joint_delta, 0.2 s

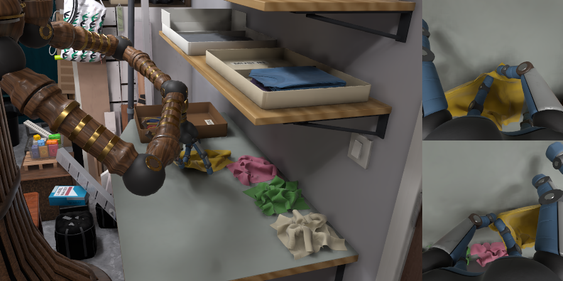R joints 29 52 -85 111 52 -103 24, 574 14 872, 7 4 -100, 64 77 8, 0, tips 0 -1 177, 115 0 177, 2 17 175, -116 0 177. L joints 52 75 -110 116 67 -78 12, 561 190 821, 1 -1 -100, -54 84 -1, 17, tips 0 27 179, 146 0 157, 0 -10 181, -146 0 157. Torso joints 351. Camera 379 -1274 1552, 21 89 -41, 98 -22 3

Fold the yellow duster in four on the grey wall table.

R500500501500501500500500t500525481i501500500m498466475r500500500 L499499496496501498498483t500495498i499500501m500514493r501500501
